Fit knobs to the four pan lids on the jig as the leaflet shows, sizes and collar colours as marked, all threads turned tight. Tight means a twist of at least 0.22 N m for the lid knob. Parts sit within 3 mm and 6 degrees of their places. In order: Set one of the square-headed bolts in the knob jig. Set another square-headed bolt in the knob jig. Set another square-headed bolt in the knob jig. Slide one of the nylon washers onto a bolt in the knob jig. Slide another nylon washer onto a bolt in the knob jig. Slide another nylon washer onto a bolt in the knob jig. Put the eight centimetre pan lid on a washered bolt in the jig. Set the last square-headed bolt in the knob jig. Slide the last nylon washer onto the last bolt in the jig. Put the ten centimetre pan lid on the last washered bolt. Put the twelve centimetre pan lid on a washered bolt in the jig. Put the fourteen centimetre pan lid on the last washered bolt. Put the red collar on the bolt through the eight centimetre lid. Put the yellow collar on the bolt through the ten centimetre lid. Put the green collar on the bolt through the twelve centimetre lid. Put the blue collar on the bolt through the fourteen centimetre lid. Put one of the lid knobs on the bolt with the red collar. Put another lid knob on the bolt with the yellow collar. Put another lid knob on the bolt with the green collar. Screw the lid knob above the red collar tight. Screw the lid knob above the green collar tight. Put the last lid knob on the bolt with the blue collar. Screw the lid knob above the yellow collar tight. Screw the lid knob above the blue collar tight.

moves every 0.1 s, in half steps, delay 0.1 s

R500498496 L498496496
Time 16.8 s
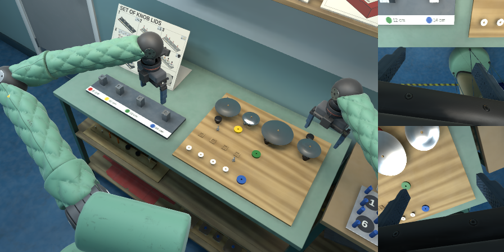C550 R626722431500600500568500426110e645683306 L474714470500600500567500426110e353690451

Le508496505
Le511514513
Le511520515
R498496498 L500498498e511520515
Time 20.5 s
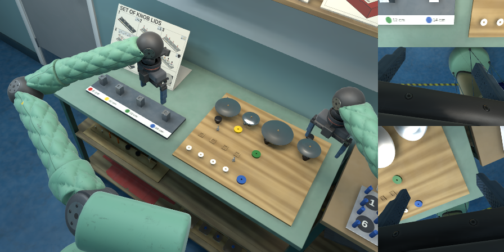C550 R623721418500600500567500426110e648684295 L474714470500600500567500426110e358708459

R476488400e514500425
R476488398e512504425
R474488396e510508423
R474488396e506506424
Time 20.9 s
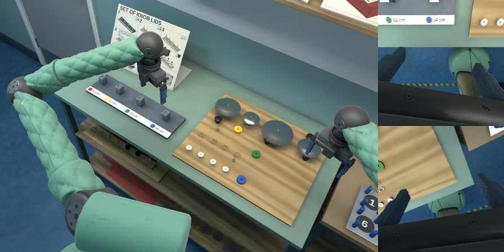C550 R618719397500600500568500426110e651683276 L474714470500600500568500426110e358708459

R476488396e504506422
R476486396e503508418
R476488398e498506420
R476488396
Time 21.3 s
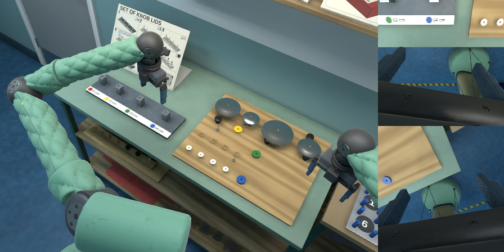C550 R613717376500600500568500426110e652684257 L474714470500600500568500426110e358708459

R476488394
R476488396
R478490402
R479490412
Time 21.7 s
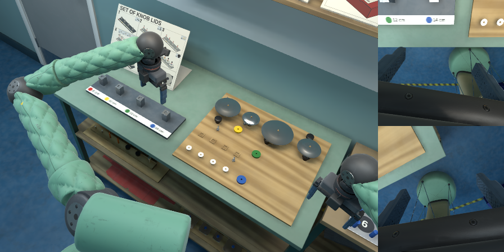C550 R608715354500600500567500426110e651686238 L474714470500600500568500426110e358708459

R482492424
R486492445e490504455
R492494469
R497496486500500500500
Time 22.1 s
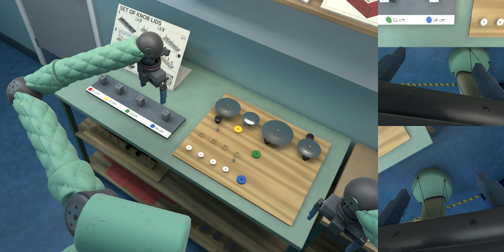C550 R605713339500600500568500426110e648688224 L474714470500600500568500426110e358708459

R500498496
hold
hold
hold
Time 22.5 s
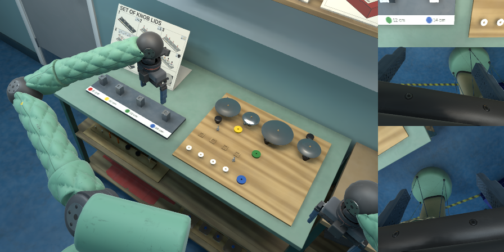C550 R605713337500600500568500426110e648688223 L474714470500600500568500426110e358708459

R500496496
R500496494
hold
hold
hold
